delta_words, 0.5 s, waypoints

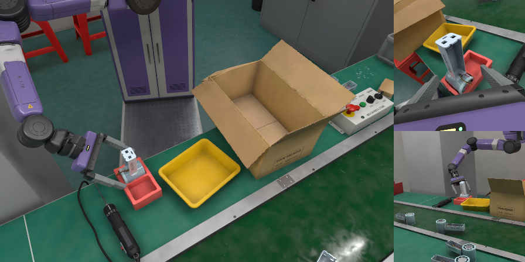R -214 721 484, 76 66 2, -7 11 -99, 108. Camera 802, 0 75 66, 100 0 0

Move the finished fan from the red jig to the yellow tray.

R left 8 down 2 away 17 tipnear 4 cw 32 tipleft 5
